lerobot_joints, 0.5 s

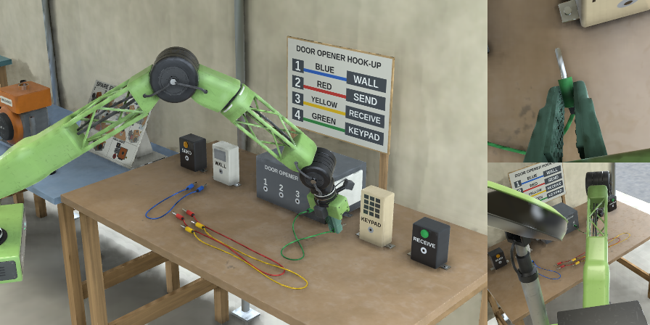R joints 13 54 77 27 35 -65, 1075 -160 841, 31 20 -93, 53 -85 0, 12. Torso joints 593. Base. Camera 386 -2067 1880, 20 90 -38, 97 -22 -2
{"j1.pos": 12.5, "j2.pos": 54.4, "j3.pos": 77.4, "j4.pos": 26.9, "j5.pos": 35.4, "j6.pos": -64.6, "grip.pos": 12, "t1.pos": 593.4, "forward.pos": 0.0, "left.pos": 0.0, "turn_left.pos": 0.0}

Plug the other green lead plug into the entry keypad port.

{"j1.pos": 14.7, "j2.pos": 59.0, "j3.pos": 66.2, "j4.pos": 24.0, "j5.pos": 41.7, "j6.pos": -62.4, "grip.pos": 0, "t1.pos": 593.5, "forward.pos": 0.0, "left.pos": 0.0, "turn_left.pos": 0.0}
